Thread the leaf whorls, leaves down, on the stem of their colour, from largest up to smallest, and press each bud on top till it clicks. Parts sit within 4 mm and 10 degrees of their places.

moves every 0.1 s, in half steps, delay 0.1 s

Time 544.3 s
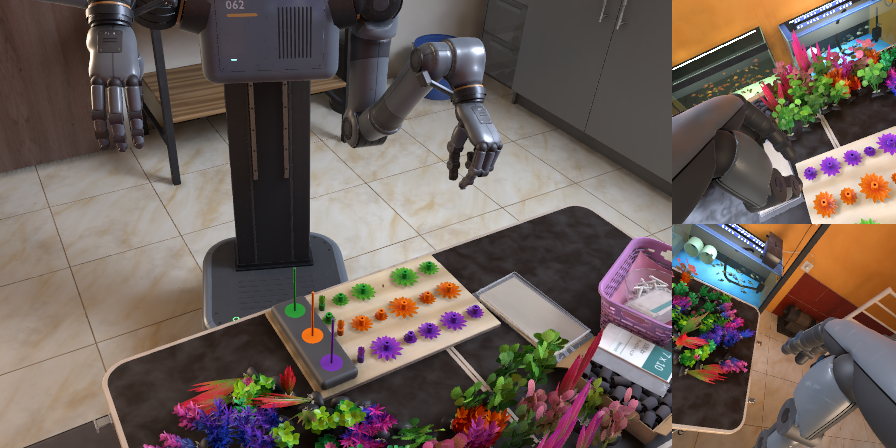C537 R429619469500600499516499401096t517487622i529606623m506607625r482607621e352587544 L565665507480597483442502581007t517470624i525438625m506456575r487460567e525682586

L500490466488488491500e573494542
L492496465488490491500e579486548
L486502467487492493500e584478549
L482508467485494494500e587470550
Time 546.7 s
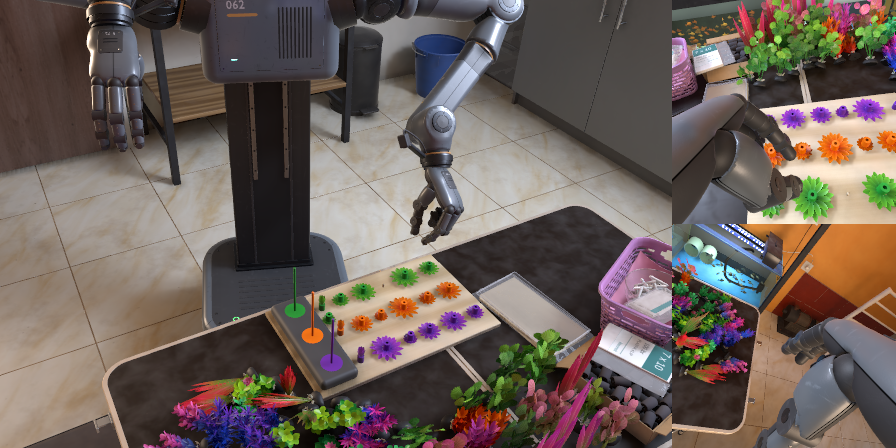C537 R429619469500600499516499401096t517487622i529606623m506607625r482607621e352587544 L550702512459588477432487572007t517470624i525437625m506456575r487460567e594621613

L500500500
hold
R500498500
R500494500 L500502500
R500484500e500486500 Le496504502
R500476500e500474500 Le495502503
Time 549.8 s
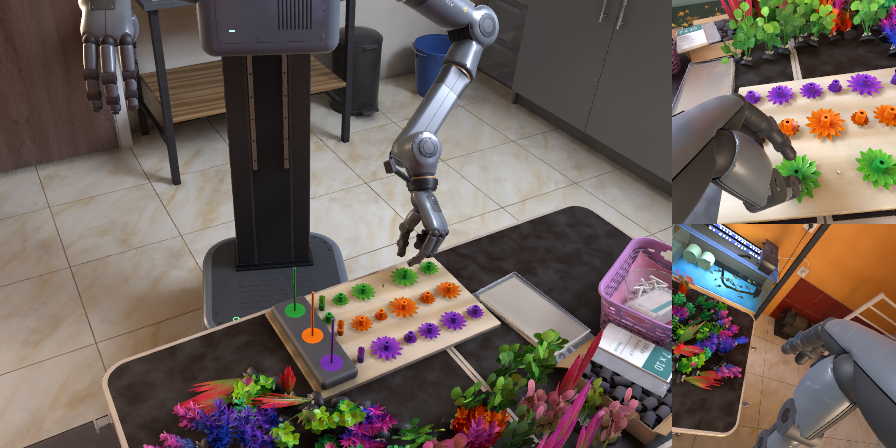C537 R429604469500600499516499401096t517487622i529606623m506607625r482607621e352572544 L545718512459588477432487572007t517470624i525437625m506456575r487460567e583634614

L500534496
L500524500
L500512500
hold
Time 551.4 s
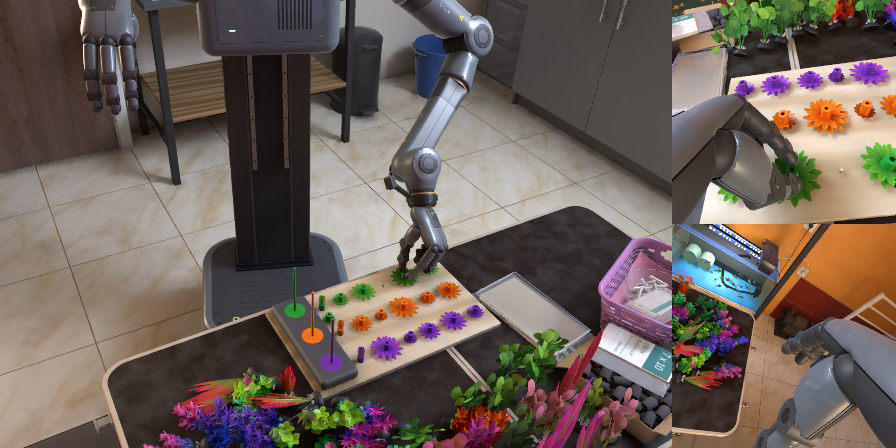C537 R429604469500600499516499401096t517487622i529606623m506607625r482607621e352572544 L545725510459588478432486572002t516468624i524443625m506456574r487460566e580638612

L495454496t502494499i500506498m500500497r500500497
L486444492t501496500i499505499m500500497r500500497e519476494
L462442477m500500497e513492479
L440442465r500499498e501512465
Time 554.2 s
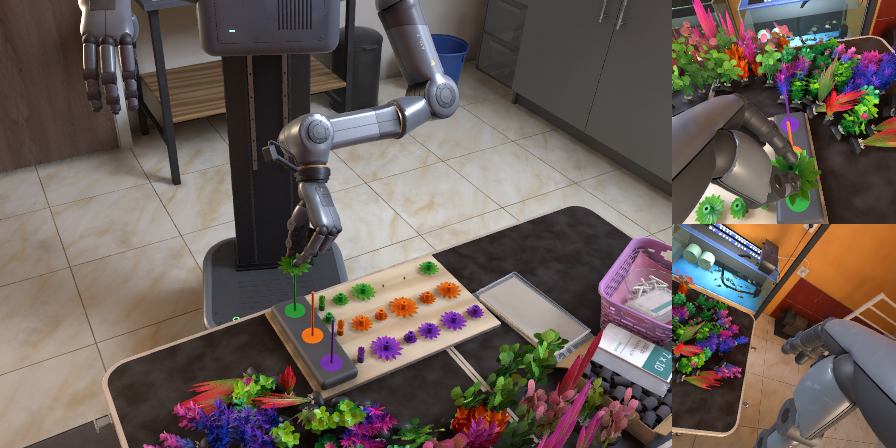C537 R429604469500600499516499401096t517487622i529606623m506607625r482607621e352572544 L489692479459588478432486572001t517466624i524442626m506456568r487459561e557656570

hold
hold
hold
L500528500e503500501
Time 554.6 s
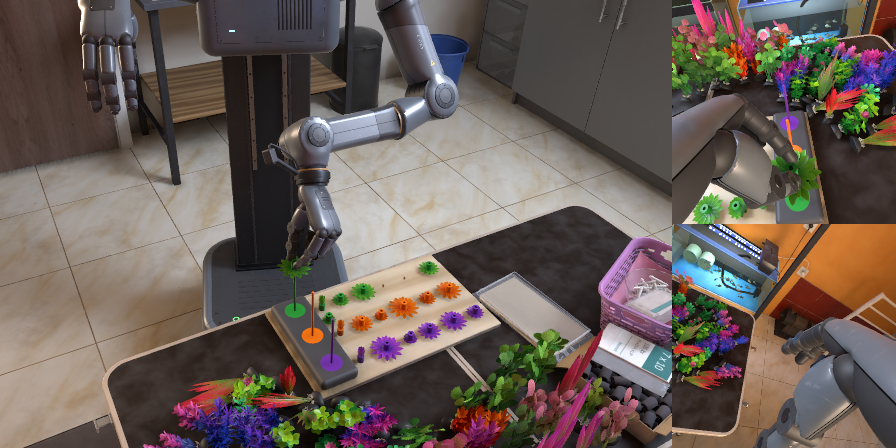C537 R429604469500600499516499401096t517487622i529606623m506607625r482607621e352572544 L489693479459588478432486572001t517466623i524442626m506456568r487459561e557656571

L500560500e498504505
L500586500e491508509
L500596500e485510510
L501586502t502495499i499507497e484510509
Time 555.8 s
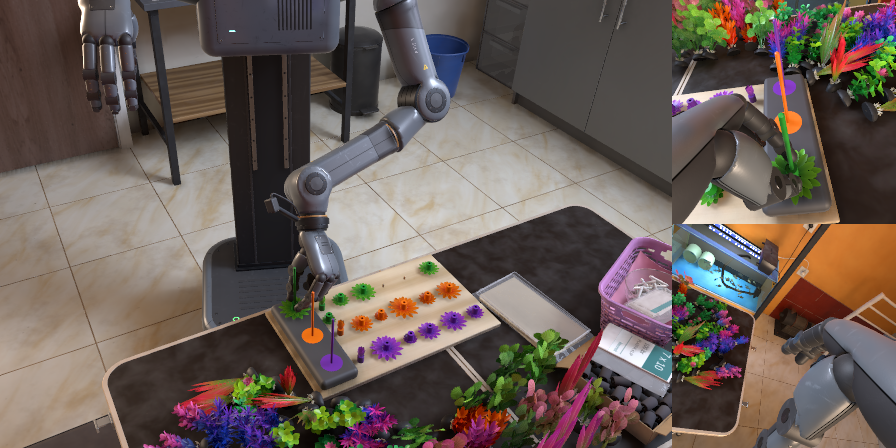C537 R429604469500600499516499401096t517487622i529606623m506607625r482607621e352572544 L489719479459588478432486572005t517469624i525439626m506456568r487459561e553659573

Lt500499500i500498500m500500502r500500502
Li500499500m500500504r500501504
Li500500499m500500505r500501505
L509496504i500501499m500500504
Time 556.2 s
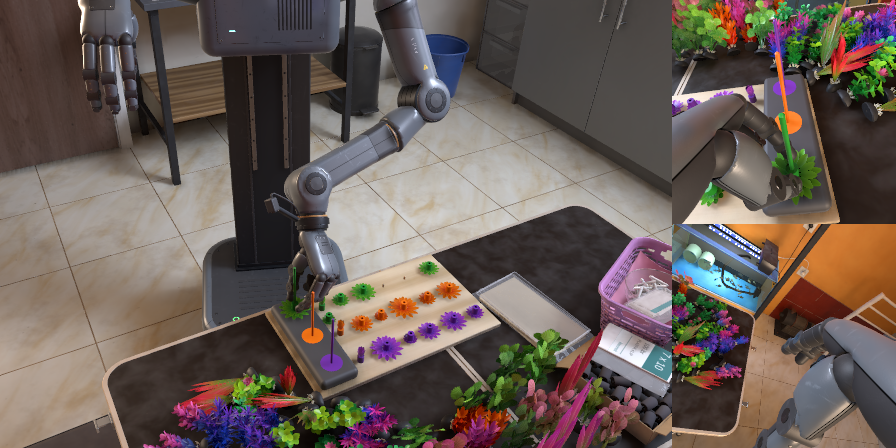C537 R429604469500600499516499401096t517487622i529606623m506607625r482607621e352572544 L489719479459588478432486572006t517469624i525437626m506456571r487459563e553659573

L526488513r500500502
L551484522r500500501
L576484526m500500501e561476540
L594490526e569466542
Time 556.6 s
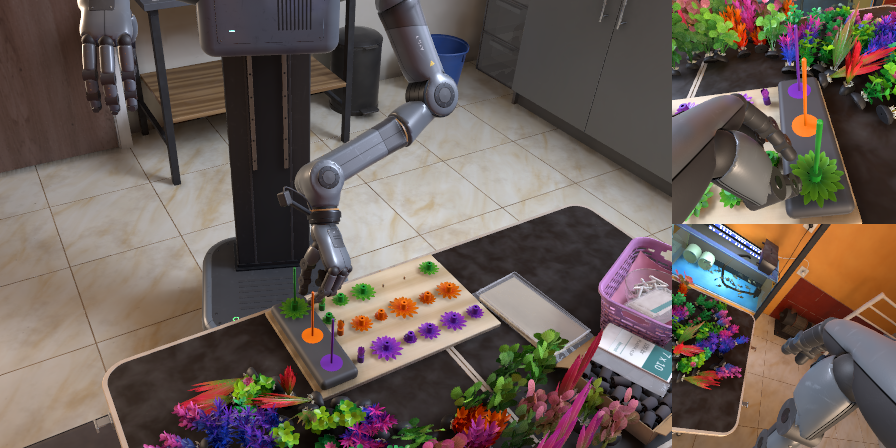C537 R429604469500600499516499401096t517487622i529606623m506607625r482607621e352572544 L497716482459588478432486572005t517469624i525438625m506456574r487460566e558658576

L602496519e566462541
L604500515e561460540
L605502513e554458536
L604506511e548458533
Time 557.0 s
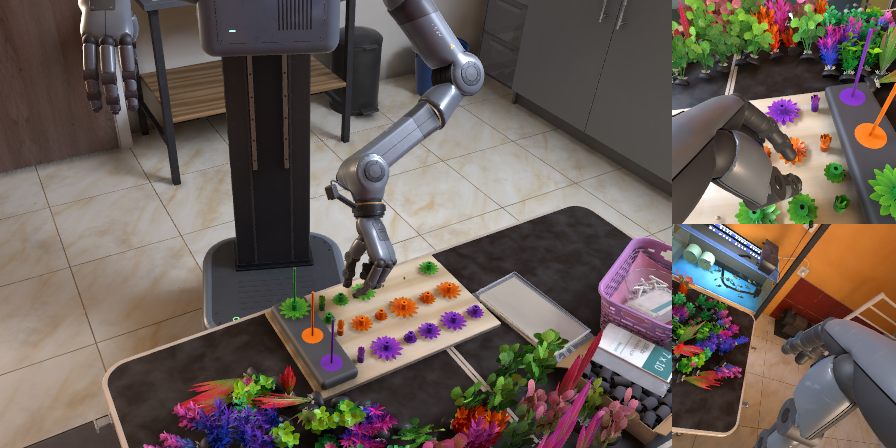C537 R429604469500600499516499401096t517487622i529606623m506607625r482607621e352572544 L519715486459588478432486572005t517469624i525438625m506456575r487460566e572650585

L603512512e541458530
L586516512e530468522
L561518507e517480514
L534516504
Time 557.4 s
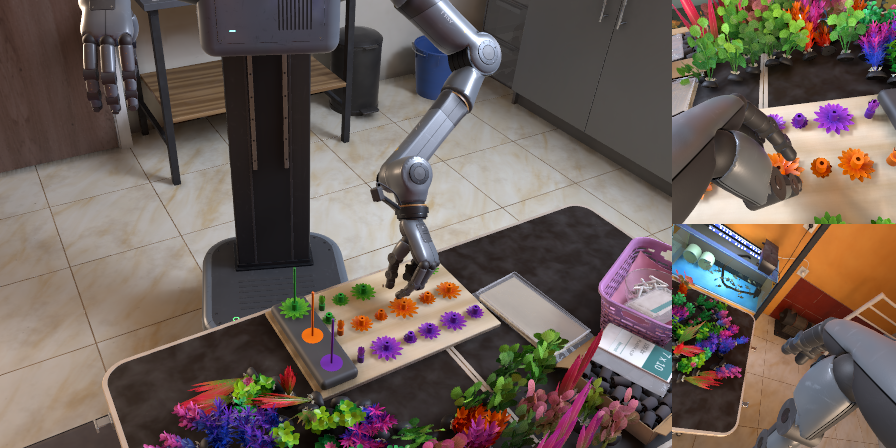C537 R429604469500600499516499401096t517487622i529606623m506607625r482607621e352572544 L539718488458588478432486572005t517469624i525438625m506456575r487460566e581641591

L516508500
hold
hold
hold
L502512495
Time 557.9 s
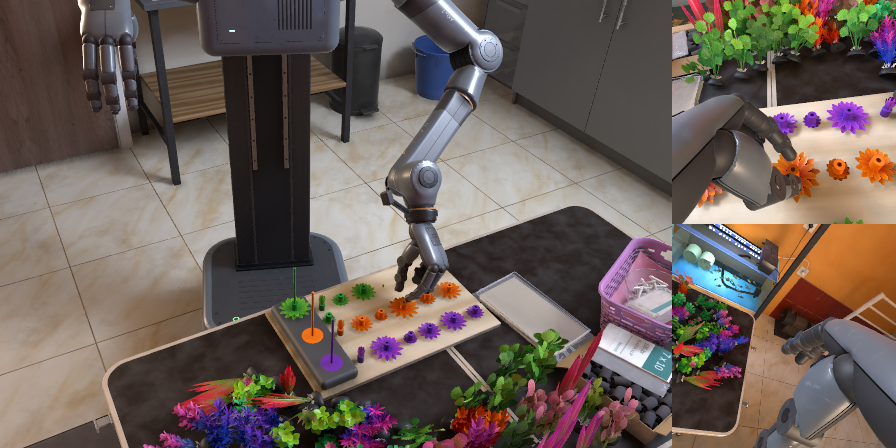C537 R429604469500600499516499401096t517487622i529606623m506607625r482607621e352572544 L542720489459588478432486572005t517469624i525438625m506456575r487460566e582640592

L504524491
L504526491
L503520496t500496500i500502500
L500512500t500494500i499505500
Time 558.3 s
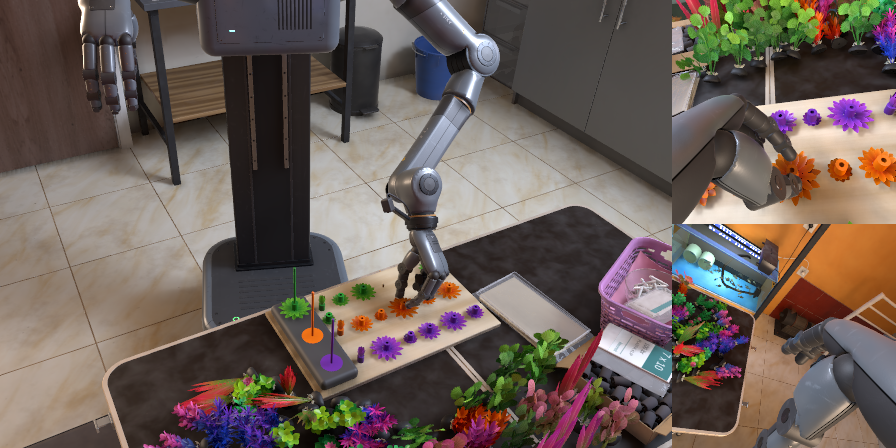C537 R429604469500600499516499401096t517487622i529606623m506607625r482607621e352572544 L543723487459588478432486572005t517469624i525438625m506456575r487460566e580642591

L499506503t500494500
Lt500499499i499505500
Lt501495499i500503499
Lt501491497i500507497m500500498r500500498
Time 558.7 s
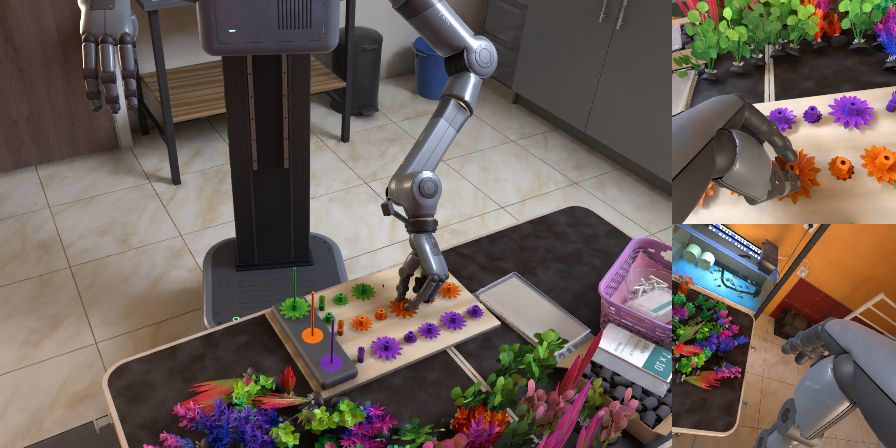C537 R429604469500600499516499401096t517487622i529606623m506607625r482607621e352572544 L543725487459588478432486572001t517466624i525441626m506456575r487460566e579643591

Lt501489497i499507497m500500497r500500497
L500500500i499508497m500500497
L500488500m500500497r500500497
L500472500t502492498i500507498m500500497r500500497
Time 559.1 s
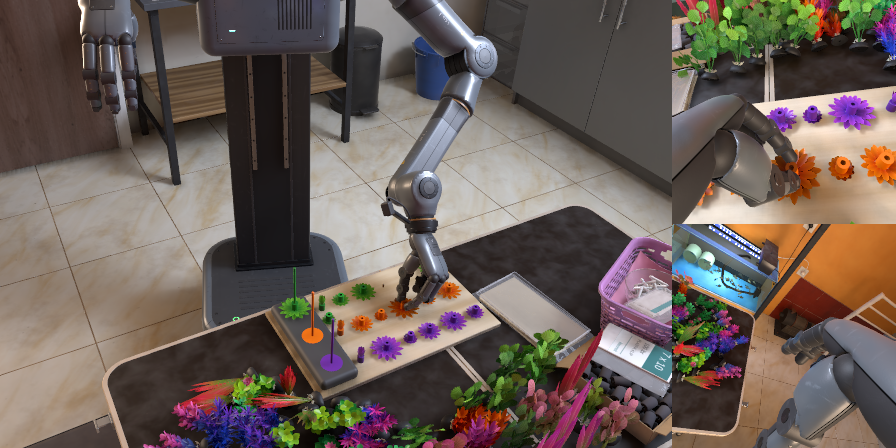C537 R429604469500600499516499401096t517487622i529606623m506607625r482607621e352572544 L543725487459588478432486572000t516465624i524442625m506456572r487460564e579643591

L496454497t502494499i499504499m500500497
L489444492t503495499m500500497r500499498e520476491
L466436480e513484477
L445434471t502496499r500499500e500496466
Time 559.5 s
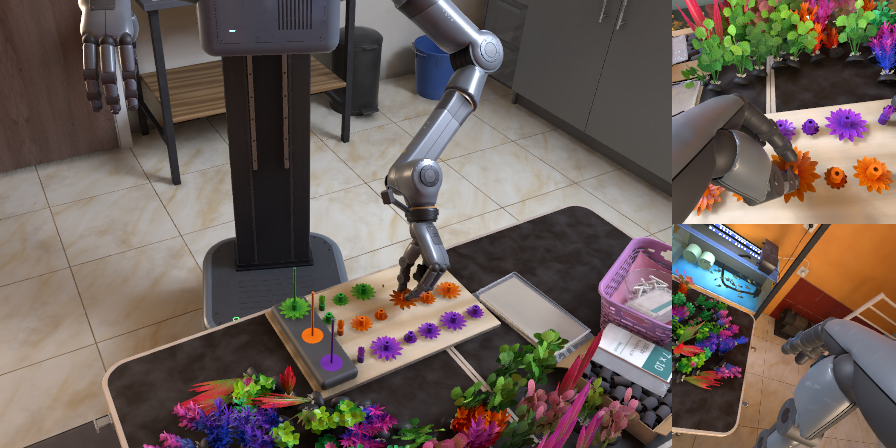C537 R429604469500600499516499401096t517487622i529606623m506607625r482607621e352572544 L542716486459588478432486572000t516464624i525441625m506456568r487460561e582639591

L431434462e489508456
L428438460e483514448
L427442458m500500501e476516445
L425444459e470516441
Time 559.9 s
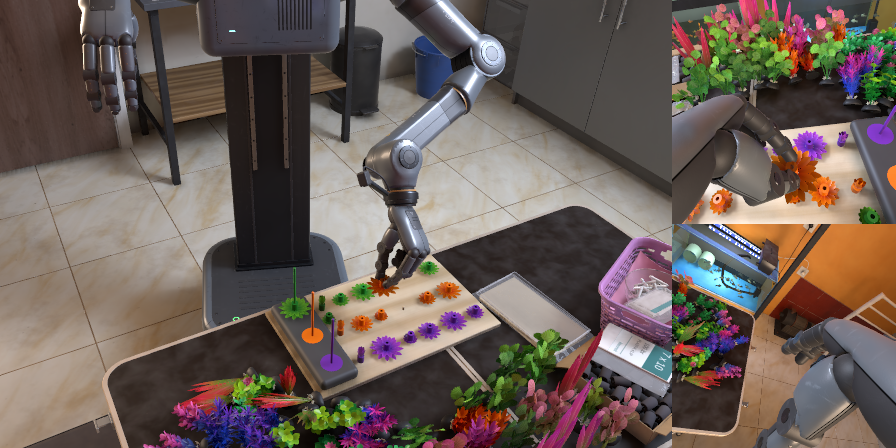C537 R429604469500600499516499401096t517487622i529606623m506607625r482607621e352572544 L528702479459588478432486572000t516465624i525441625m506456567r487459561e581640582

L424452457e463518438
L427458458e461518437
L441470468e466512450
L459482479e474506466
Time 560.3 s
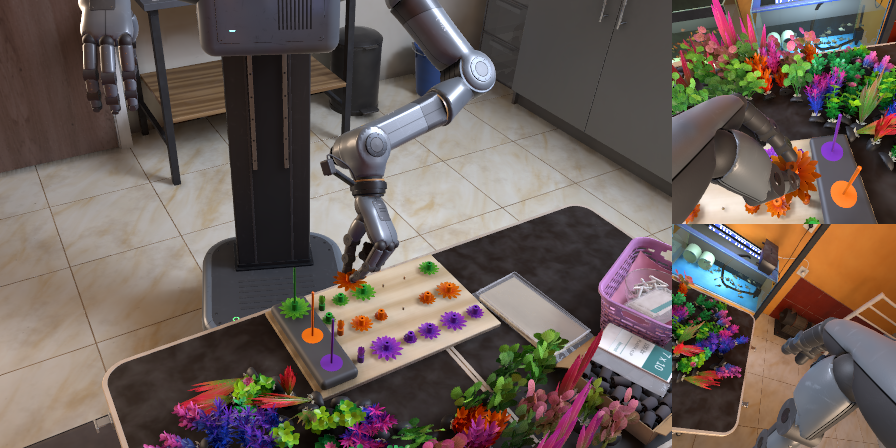C537 R429604469500600499516499401096t517487622i529606623m506607625r482607621e352572544 L512692470459588478432486572000t516465624i525441625m506456568r487459561e573644569

L480492488
hold
hold
hold
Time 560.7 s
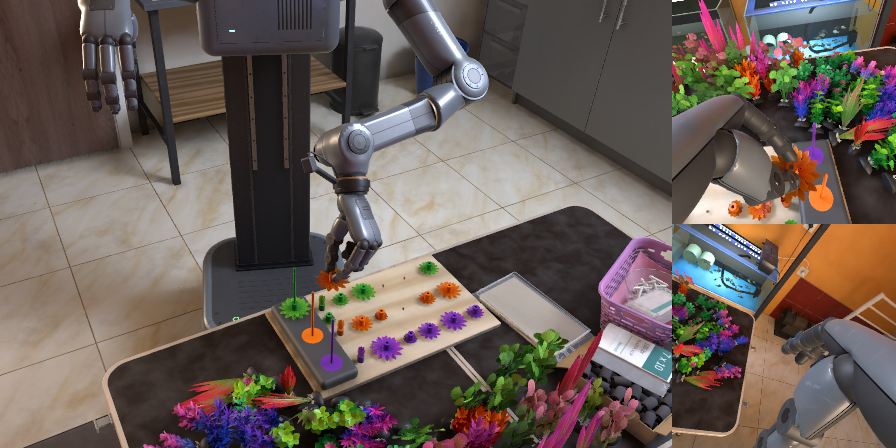C537 R429604469500600499516499401096t517487622i529606623m506607625r482607621e352572544 L507689467459588478432486572000t516465624i525441625m506456568r487459561e569645564

L478502489
L456502478
L456504478
L470506487
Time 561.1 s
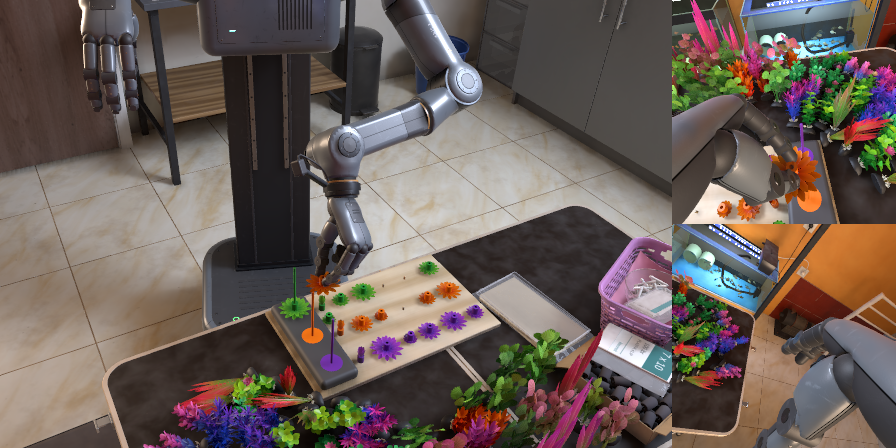C537 R429604469500600499516499401096t517487622i529606623m506607625r482607621e352572544 L501689464459588478432486572000t516465624i525441625m506456568r487459561e566646561

L487508493
L497510499
L500512500
L500512500
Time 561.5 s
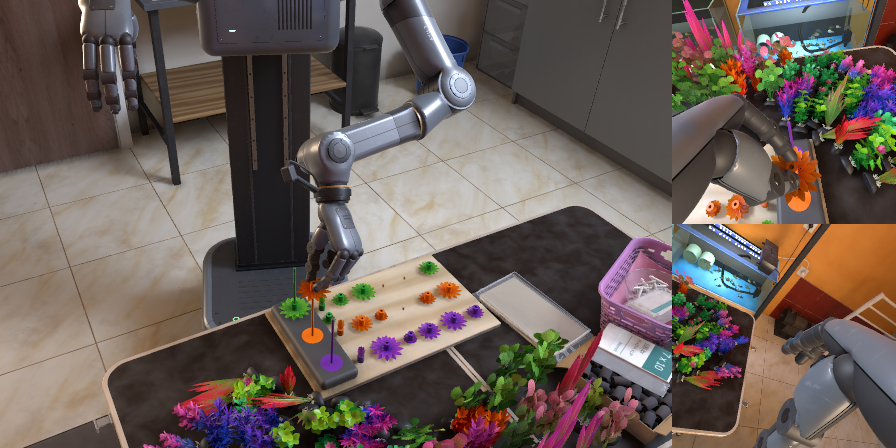C537 R429604469500600499516499401096t517487622i529606623m506607625r482607621e352572544 L498691463459588478432486572000t516465624i525441625m506456568r487459561e562647559

hold
L500504500
hold
hold
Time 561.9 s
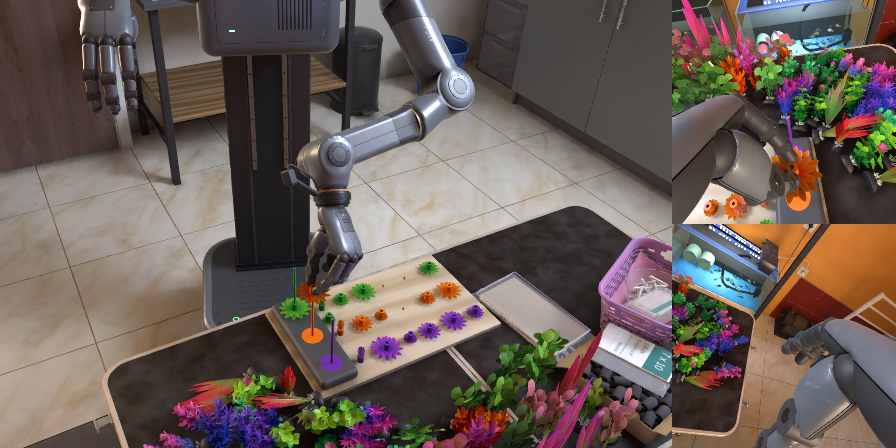C537 R429604469500600499516499401096t517487622i529606623m506607625r482607621e352572544 L498693463459588478432486572000t516465624i525441625m506456568r487459561e562648559

L500526500e498502501
L500558500e491508505
L500584500e482516508
L501596502t502495499i499506498e475520509
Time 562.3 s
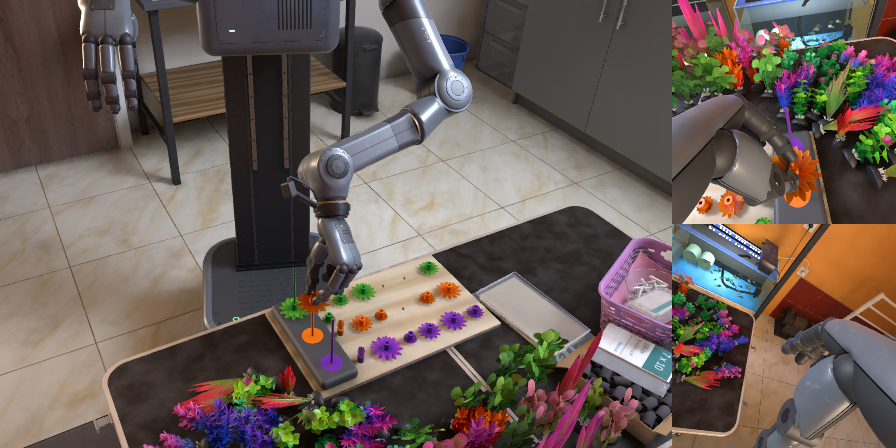C537 R429604469500600499516499401096t517487622i529606623m506607625r482607621e352572544 L498701463459588478432486572000t516465624i525441625m506456568r487459561e561649560

L501588502t502494499i499507498e476518506
L499566503t502495499i500506498e481514503
L501536502t500498499i500502499
L501512502t500501500i500499500
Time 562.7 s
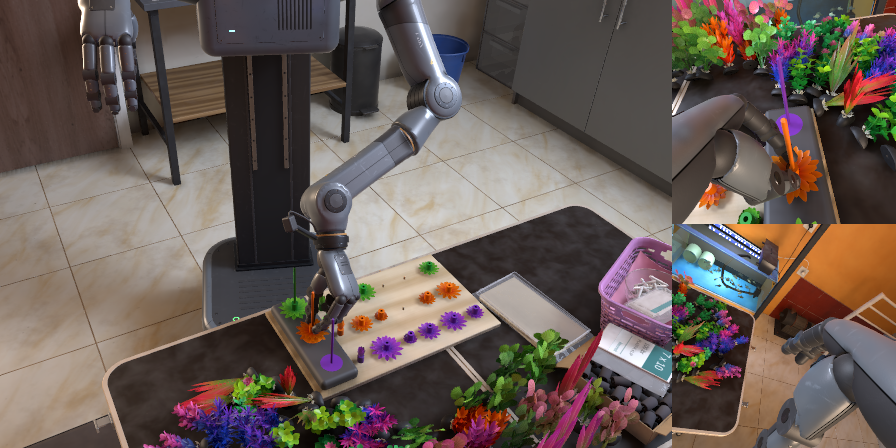C537 R429604469500600499516499401096t517487622i529606623m506607625r482607621e352572544 L498718463459588478432486572000t516465624i525441625m506456568r487459561e556652561

Lt500502500i500499500
L500500500t500502500i500498500
Lt500503500i500498500
Lt500503500i500497500
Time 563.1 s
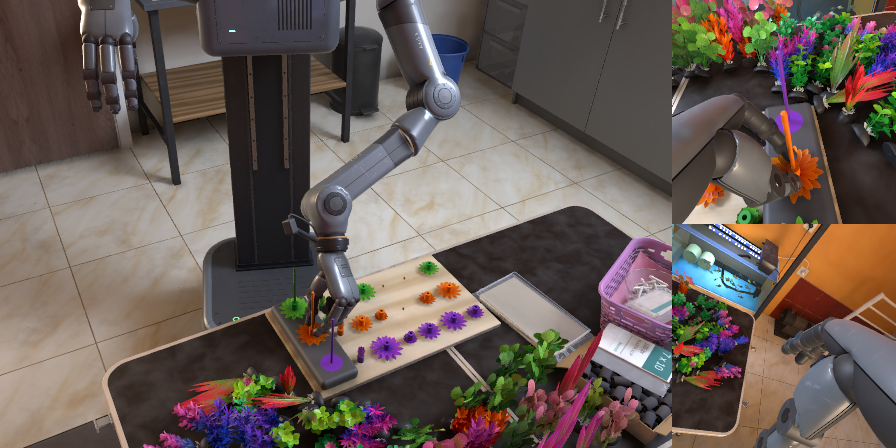C537 R429604469500600499516499401096t517487622i529606623m506607625r482607621e352572544 L498719463459588478432486572003t516467624i525439625m506456568r487459561e556653561

hold
L503498501
L519492510
L540484519i500501500m500500503r500501503
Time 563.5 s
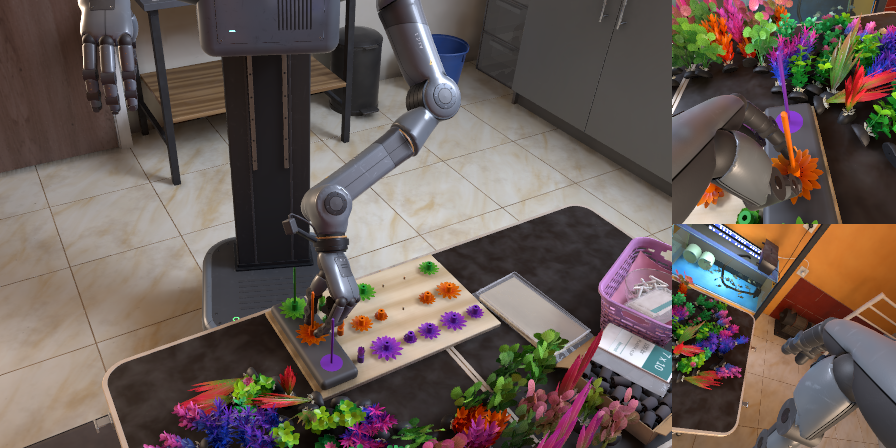C537 R429604469500600499516499401096t517487622i529606623m506607625r482607621e352572544 L499718463459588478432486572007t516470624i525437625m506456568r487459561e556653561

L570484516m500500505r500501504
L597488506m500500505r500501504e559472529
L610498492t501500500r500500503e556466519
L607506480m500500502r500500502e542468509
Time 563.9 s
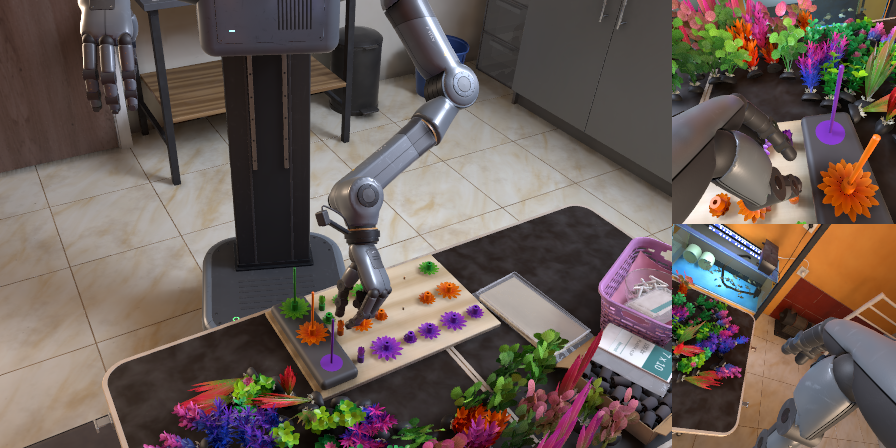C537 R429604469500600499516499401096t517487622i529606623m506607625r482607621e352572544 L516715466459588478432486572006t516470624i525438625m506456573r487460565e566649567

L584516479e523480501
L556522485r500500501
L528518493
hold
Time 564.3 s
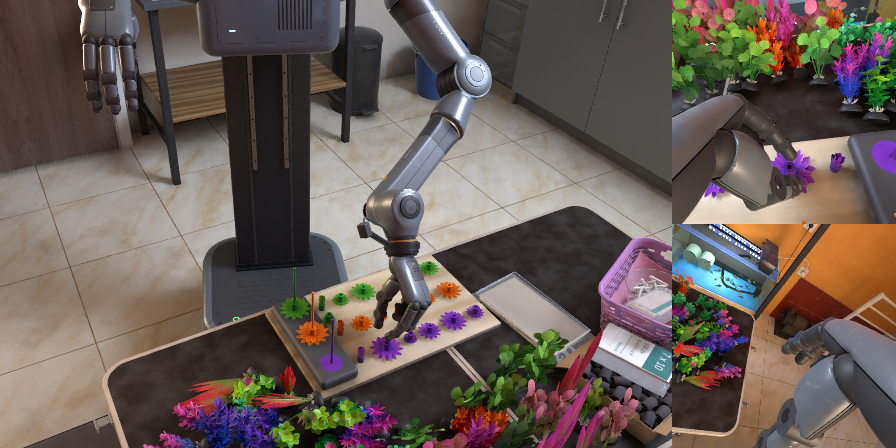C537 R429604469500600499516499401096t517487622i529606623m506607625r482607621e352572544 L532719462459588478432486572006t517470624i525438625m506456575r487460566e572645568

hold
L500500500
L500502500
L503512494
L506524490
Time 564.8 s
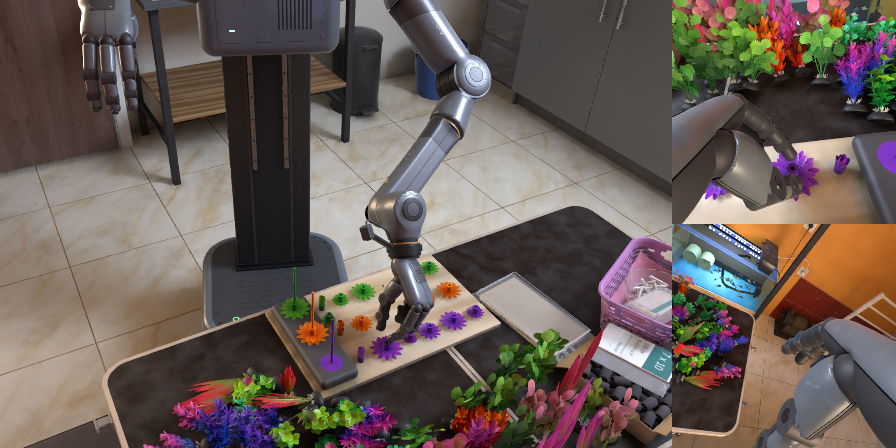C537 R429604469500600499516499401096t517487622i529606623m506607625r482607621e352572544 L532720461458588478432486572006t517470624i525438625m506456575r487460567e571645568

L505526493
L501520497t500496500i500504500
L502512499t500494500i500506500
Lt500494500i500507500
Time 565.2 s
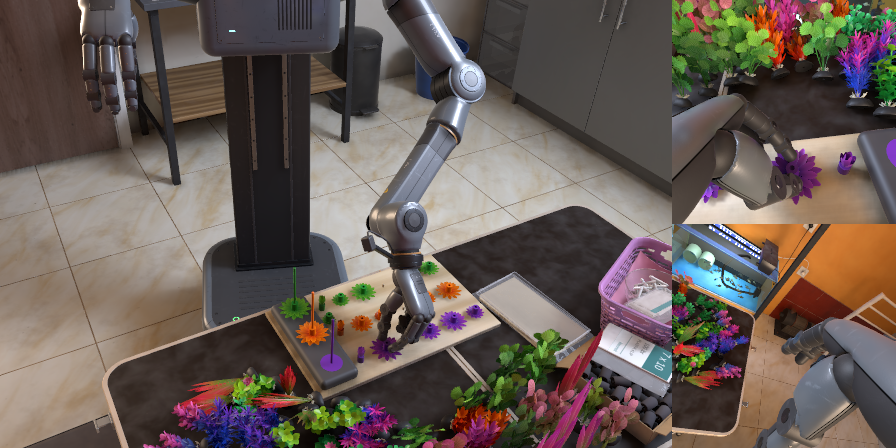C537 R429604469500600499516499401096t517487622i529606623m506607625r482607621e352572544 L533725460459588478432486572003t517468624i525440625m506456575r487460567e569646566

Lt500498499i500504499
Lt500494498i499505498m500500499r500500499
Lt501490496i499509496m500500497r500500497
Li499508497
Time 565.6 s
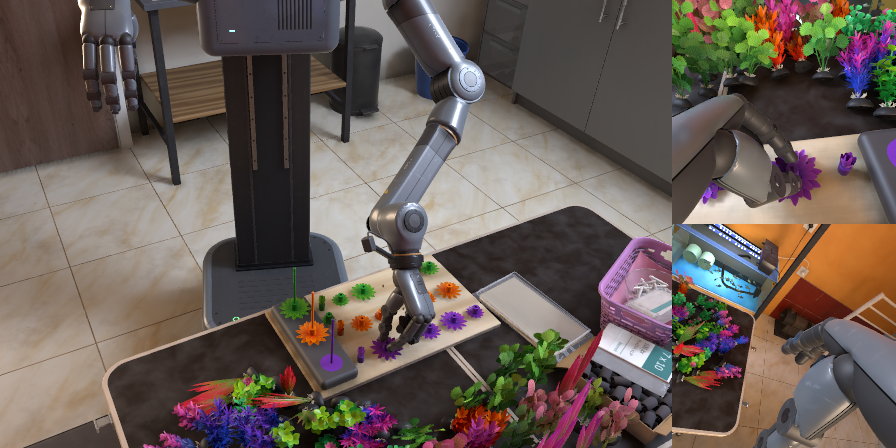C537 R429604469500600499516499401096t517487622i529606623m506607625r482607621e352572544 L533725460459588478432486572001t516467624i524443625m506456574r487460566e568647566

Lm500500497r500500497
L501490502t502491498m500500497r500500497
L500474500m500500497r500500497
L497458499t502494499i499506498m500500497r500500497
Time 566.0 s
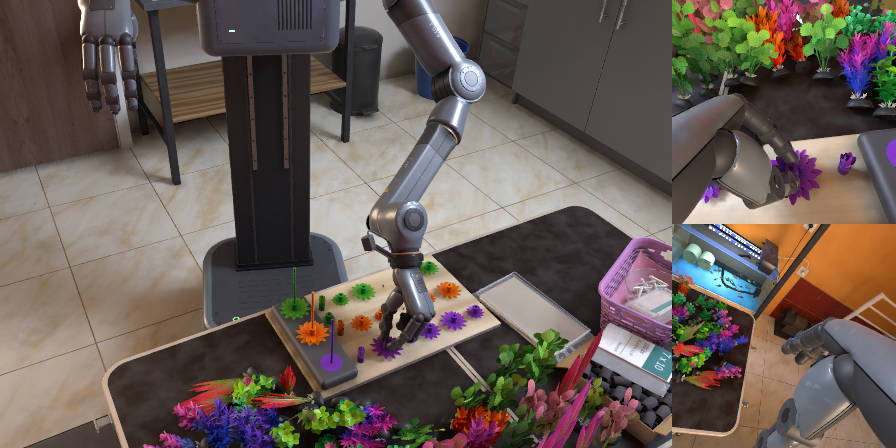C537 R429604469500600499516499401096t517487622i529606623m506607625r482607621e352572544 L533723460459588478432486572000t516466623i524443625m506456570r487460562e569646566

L496446497t502495499i500504499m500500497r500499498e524478498
L484434493e522474490
L473422485m500499500r500499500e515476482
L463418479m500500501r500500501e507480476
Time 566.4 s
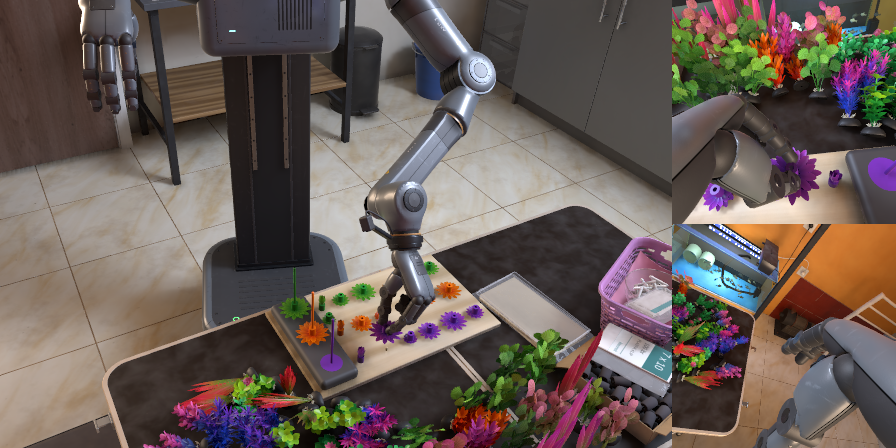C537 R429604469500600499516499401096t517487622i529606623m506607625r482607621e352572544 L531711459459588477432486572001t516466624i524442625m506456567r487459560e573642566

L458420478e500482470
L455426477e493486467
L452432476e487488464
L458452478
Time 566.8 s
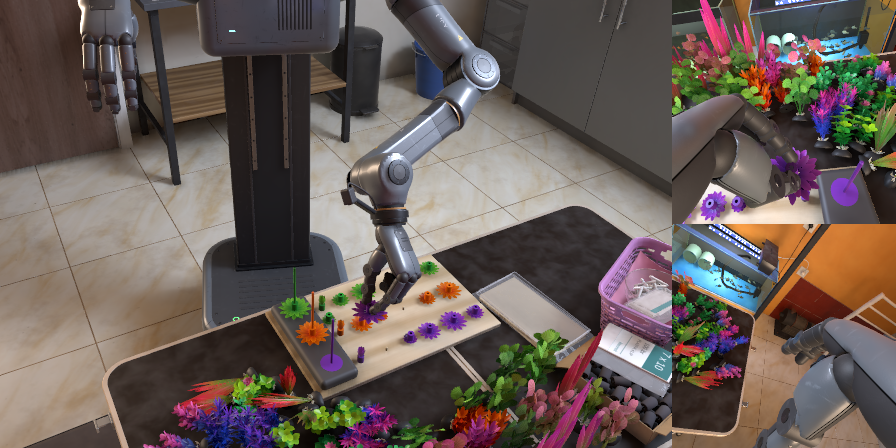C537 R429604469500600499516499401096t517487622i529606623m506607625r482607621e352572544 L522694454459588478432486572001t516466624i524442625m506456568r487459561e573639560

L467476482
L481492490
hold
hold
